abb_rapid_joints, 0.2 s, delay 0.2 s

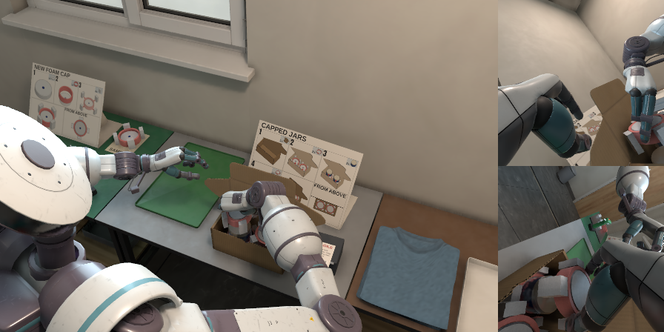R joints 68 30 -71 95 83 -49 -75, 668 96 167, 45 25 -86, -45 89 2, 55, tips 21 5 153, 21 105 154, 8 54 84. L joints 31 68 -42 109 28 14 33, 659 261 265, 59 -52 -61, -46 41 -79, 19, tips 21 -31 153, 22 -85 155, 9 -55 93. Torso joints 542. Base. Camera -129 -640 1376, 56 48 -68, 63 -77 -2
T_ROB_R: MoveAbsJ [68.3,29.9,-71.5,95.2,83.3,-49.2,-75.4], vmax, fine, tool0;
T_ROB_R: g_MoveTo 54.8;
T_ROB_R: Set_thumb [21.3,4.6,152.8];
T_ROB_R: Set_index [20.9,105.3,154.4];
T_ROB_R: Set_middle [8.4,54.3,84.1];
T_ROB_L: MoveAbsJ [31.2,68.3,-41.8,109.0,28.4,14.4,33.3], vmax, fine, tool0;
T_ROB_L: g_MoveTo 18.9;
T_ROB_L: Set_thumb [21.4,-30.6,153.1];
T_ROB_L: Set_index [22.5,-85.2,154.7];
T_ROB_L: Set_middle [8.9,-54.6,92.7];
Set_torso [541.6];
Set_base [0.0,0.0,0.0];

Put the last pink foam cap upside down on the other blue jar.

T_ROB_R: MoveAbsJ [65.5,28.8,-71.7,92.1,83.1,-47.1,-78.6], vmax, fine, tool0;
T_ROB_R: g_MoveTo 39.7;
T_ROB_R: Set_thumb [20.3,9.6,152.8];
T_ROB_R: Set_index [21.3,101.0,154.5];
T_ROB_R: Set_middle [8.4,54.3,84.0];
T_ROB_L: g_MoveTo 19.4;
T_ROB_L: Set_thumb [21.5,-30.1,153.1];
T_ROB_L: Set_index [22.1,-85.1,154.7];
T_ROB_L: Set_middle [8.9,-54.5,92.7];
Set_base [0.1,0.2,0.0];
